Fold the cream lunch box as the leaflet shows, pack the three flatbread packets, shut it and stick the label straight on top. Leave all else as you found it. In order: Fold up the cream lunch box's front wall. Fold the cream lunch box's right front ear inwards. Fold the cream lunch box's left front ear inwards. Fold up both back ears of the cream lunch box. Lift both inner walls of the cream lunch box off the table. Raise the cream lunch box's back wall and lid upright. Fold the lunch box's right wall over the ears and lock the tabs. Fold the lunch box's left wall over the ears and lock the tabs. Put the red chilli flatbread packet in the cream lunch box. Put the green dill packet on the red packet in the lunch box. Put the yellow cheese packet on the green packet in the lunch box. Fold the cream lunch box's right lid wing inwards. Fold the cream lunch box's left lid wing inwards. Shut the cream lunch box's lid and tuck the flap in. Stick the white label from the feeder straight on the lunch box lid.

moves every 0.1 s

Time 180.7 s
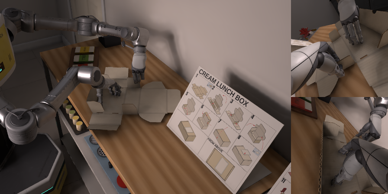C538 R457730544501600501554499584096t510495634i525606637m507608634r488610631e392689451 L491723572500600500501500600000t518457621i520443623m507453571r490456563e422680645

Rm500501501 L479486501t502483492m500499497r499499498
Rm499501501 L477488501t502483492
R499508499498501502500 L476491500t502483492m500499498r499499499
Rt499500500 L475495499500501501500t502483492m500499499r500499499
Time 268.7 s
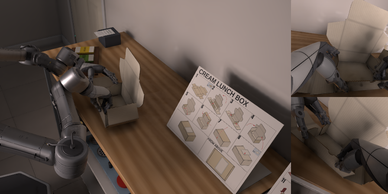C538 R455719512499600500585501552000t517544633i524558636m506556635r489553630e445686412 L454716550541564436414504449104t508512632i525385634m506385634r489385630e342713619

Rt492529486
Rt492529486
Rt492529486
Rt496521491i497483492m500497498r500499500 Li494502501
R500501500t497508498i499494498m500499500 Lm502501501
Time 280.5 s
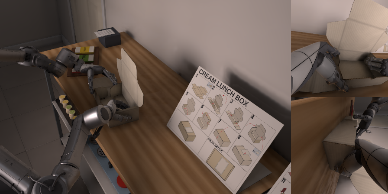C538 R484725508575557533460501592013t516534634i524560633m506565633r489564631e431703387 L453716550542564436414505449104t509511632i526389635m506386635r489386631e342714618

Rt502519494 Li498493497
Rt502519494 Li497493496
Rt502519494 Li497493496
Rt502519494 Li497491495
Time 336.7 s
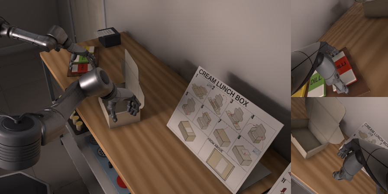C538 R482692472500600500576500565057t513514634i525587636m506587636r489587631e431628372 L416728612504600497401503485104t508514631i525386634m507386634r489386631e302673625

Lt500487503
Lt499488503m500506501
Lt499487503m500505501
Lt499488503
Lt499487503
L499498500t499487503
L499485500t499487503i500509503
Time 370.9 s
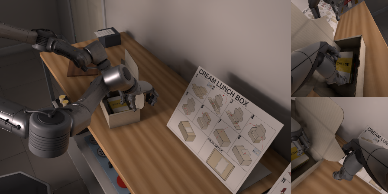C538 R500697494501599510579493561057t513514634i525587636m506587636r489587631e441640392 L469717530500600499413500549065t512489634i525407635m507407635r488407631e376678594

L499500502500490499500t501496500i500507500m500508500r500505500
L499499502500491500500t500497500i500506500r500505500
L500501502500492500500t500497500i500505500m500505500r500505500
L501504502501493500500i500505500m500505500r500505500
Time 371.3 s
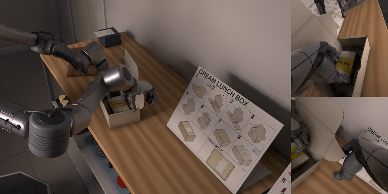C538 R500697494501599510579493561057t513514634i525587636m506587636r489587631e441640392 L469717530500600499407500537052t513483634i525415635m507415635r488414631e375681592

L501508502t501497500i500505500m500505500r500505500
L501511501500499500500t501497500i500504500r500504500
L501508501t500496500m500501500
Lt501484498i499507499m500503499
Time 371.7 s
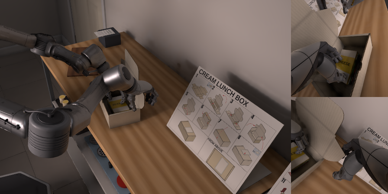C538 R499697494501599510579493561057t513514634i525587636m506587636r489587631e441640392 L470720531500600499406500534046t513482634i525420635m506420635r488419631e375682591

Lt502473494i499513497m500506498
Lt503471493i499515497m500508498
Lt501480495i500508498m500504499
Lt497516504i501490503m500495503r500502500
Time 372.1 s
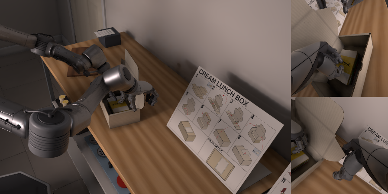C538 R500697494501600510579493561057t513514634i525587636m506587636r489587631e441640393 L471720531500600499406500534010t518456628i524432633m506427633r488419631e375682590

R498497501 Lt496523506i501485503m500491503r501500500
Re502495503 Li501483503m500490503r501500500
Lt498513502i501486502m500492502r500499500
Lt498512501i500491501
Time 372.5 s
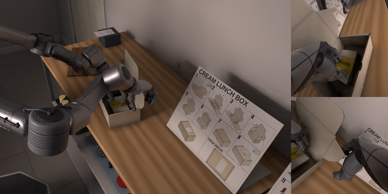C538 R499697494502599510579493561057t513514634i525587636m506587636r489587631e442638393 L470720531501600499406501534037t515472633i525419635m506420635r489420631e375682591

Lt498512501m500496502
L499500501500500500500t498510501i500495501
Lt499508501
Lt499505501i500502500m500497501
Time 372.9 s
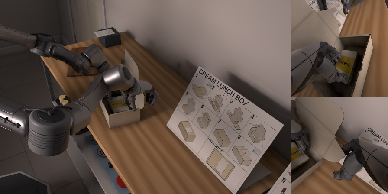C538 R500697494501600510579493561057t513514634i525587636m506587636r489587631e442639393 L471719531501600499406501534051t513483634i525413636m506418636r489419631e375682591

L499500500t500499500i500506499m500498500
Lt500498500i500507499
Lt501496500
L498503501t501495500m501500500
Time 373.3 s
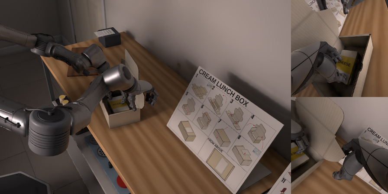C538 R500697494501599510579493561057t513514634i525587636m506587636r489587631e442638393 L471719531501600499406501534048t513483635i525420636m506417636r489419631e375682591

R500500501500499500500 L498507501501500500500
L498508501501500501500t501494499m500501500
Lm500502500
Lt501494499m500503500
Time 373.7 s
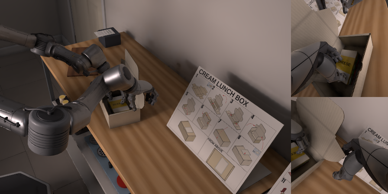C538 R500697494501599510578493562057t513514634i525587636m506587636r489587631e442638393 L471720531500600500406500534045t513481634i525421635m507417635r489419631e375682590

L498508502t501494499
Lt501494500m500503500
R492500497503501499500
R481500492507502498500 Li500499500m499504500
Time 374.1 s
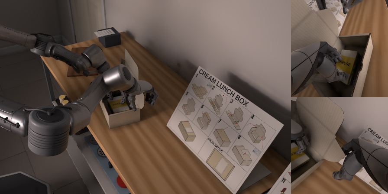C538 R499697494502599511578492562057t513514634i525587636m506587636r489587631e441639392 L471720531500600500406500534042t514478634i525420635m507419635r489419631e375682590

R475502490512503496500
R475504492515503494500
R475506497516502492500i500498500
R474507502515502491500
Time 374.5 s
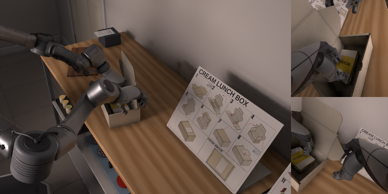C538 R489698491511595530579474555059t513514634i524591636m506587636r489587631e432652379 L470720531500600500406500534041t514477634i525420635m506421635r489420631e375682590

R473507509515503491500i501495499
R475506515514504491500i501494499 Lt500498500
R479505521511504493500e479550511
R483504525508505495500i501496500e487541520 Lm500499500r499498500
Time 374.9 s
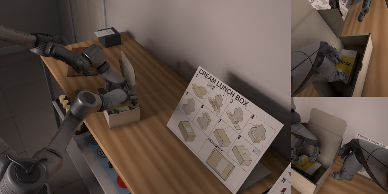C538 R480700496524586546578455544057t513514634i524587635m506587636r489587631e421673379 L470720531500600500406500534041t514477634i525420635m506422635r489420631e375682590

R489503530505505496500
R496501532503506497500 Li499501501m501499501
R504500530501505499500 Lt500499500m501499501
R510499526i501501501
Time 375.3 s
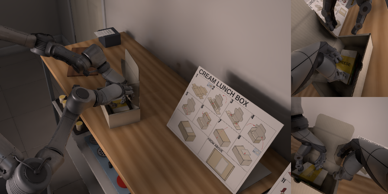C538 R479701508531582548579450535055t513514634i525584635m506587636r489587631e420685391 L471720531500600500406500534041t514478634i525420636m507422635r488419631e376682590

R514500522500501500500i501502501 Lm500498500r500501500
R516501518i501503501
R512501511i500503500e508498513
R505500505e505497505
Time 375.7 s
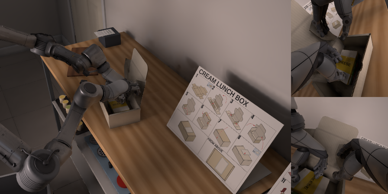C538 R485701515531582547580450534056t513514634i526586636m506586635r489587631e424685399 L471720531500600499406501534042t514478634i525421636m507420635r488419631e375682590

Rm501502500 L498508501
Ri499500500m501503500
L499500501500500500500i500499500
Lt500499500
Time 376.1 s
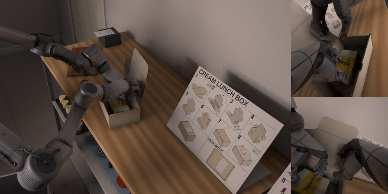C538 R485701515531582547580450534057t513514634i525587636m507586635r489587631e424685399 L470719531500600499406501534041t514477634i524420636m507420635r488420631e375682591

Rm500503500 L500500500i500500499
Lt500501500
hold
R499499500 Lt500501500
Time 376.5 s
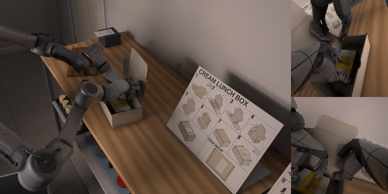C538 R485701516531582547580450534057t513514634i525586636m507588635r489587631e424685399 L471720531500600499406500534041t514477634i524421635m507420635r488420631e375682590

Ri501501499m500501500 Lm500501500
R504502503 L498502501t500501500
R510505508 L497506501501500500500
R501503504498501501500i500501500 L497507501
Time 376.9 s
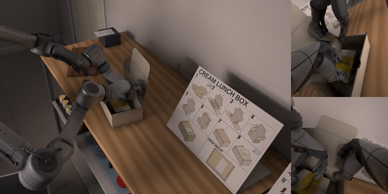C538 R487702517531582547579450534058t513514634i525587635m507588635r489587631e425685401 L471720531501600500406501534041t514477634i524420635m507420635r488420631e375682590

R483497495495502502500 Lt500502501
R470492487492502504500m500500501 Lt499503501
R466488485491502505500e507485488 Li501500501
R465486484491501505500i500500501m500499500e510480488
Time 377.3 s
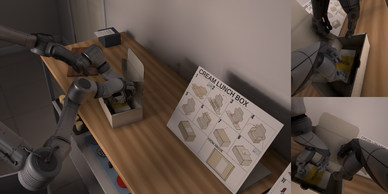C538 R477700512529587539583457536058t513514634i525587635m507589636r489587631e426682397 L471720531500600501406500534040t514477634i525421635m507420635r488420631e376682590

R466485483490500506500e511478489
R475488487492499505500 Li500499500
R488494494 Lt499504501
hold
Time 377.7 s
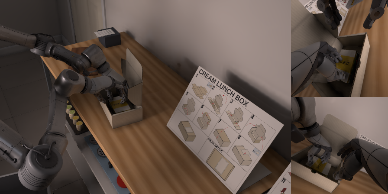C538 R467696507524592531585465540057t513514634i525587636m507588635r489587631e428676394 L470720531500600500406500534040t514477634i525420635m507421635r488420631e375682590

R499499500 Lm500499500
Lt499505500
hold
Lt499506500
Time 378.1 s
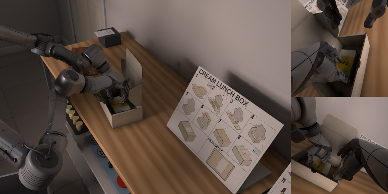C538 R467696507523592530585465540057t513514634i525587636m507588635r489587631e428676394 L471720531500600500406500534041t514477634i525421635m507420635r488420631e376682590

Rt500501500i500499500m500499500r500499500 L497506501500499500500t499507501i501497501m500498501r500499500
R502499496497495502500t500502500r500497500 L492491503500496500500t499508501i501496501m500497500r500498500
R506500490494488503500t501512499i499494499m500497499 L485473506500492500500
R507499486492484503500t500502500i500498500m500498500 L479459514500490500500t500501500i500499500
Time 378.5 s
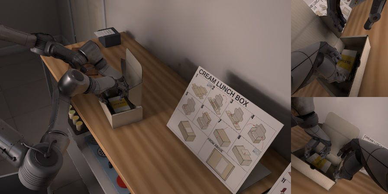C538 R469697504518595527581470551049t514520634i525584635m506586635r489585631e430671391 L467713533500600500404500527051t513485635i526417636m507418635r488418631e374682592

R506498485491483503500t500507500i500495500m500497500 L475457522500489500500t500498499m500499500r500499500
R505499488491483504500t499496500i500501500m500499500 L476465533500489500500t500500499i499497499m500496500r500496500
R505501494491483504500t500499500i500499500r500499500 L479474540500490501500t500502499i499495499m500495500r500495500
R503504510491484504500t500501500i500497500m500497500r500495500 L482483547500490501500
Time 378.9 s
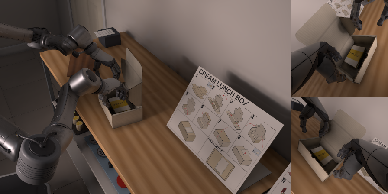C538 R471697500507598517566482573049t513519634i525583636m506584635r489584631e433657385 L458700546501600500401501512055t513485634i525414635m507414635r488414631e368679601

R499507527491484503500m500496500 L485489551500490501500t500502500i500498500
R496510541490485503500 L486492554500491501500e475489526
R495512546489485502500t500505499i500496499m500499500 L488493553500491500500e475488525
R499520540492488501500t500499500i500499500 L499493546501493500500e486489516
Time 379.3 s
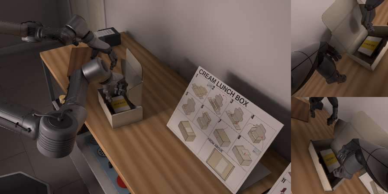C538 R469703516501600503549497587040t514523633i525578635m506580635r489580632e442650401 L453697569500600500400500498057t513486634i525413635m507413635r488413631e357675612

R506530529495493501500t500501500i500499500 L513496537501495500500e500491506
R512536516498497501500t500508499i500495499m500497499 L530496525500497500500e515490497
R514536507t500500501i500501500m500498500 L541499515500498499500
R510530502 L536500494498498496500
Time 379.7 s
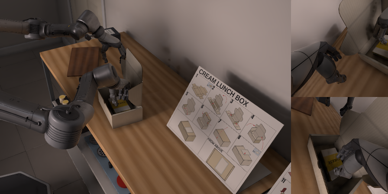C538 R474717523499600500545501590036t515526634i525576635m506579635r489580632e444655414 L466696578500600499400500494057t513486634i525413635m507413635r488413631e361671612

R504522500m500500501 L523503474495497493500
R500511499t500498500 L510502474495497493500
L503501487
hold
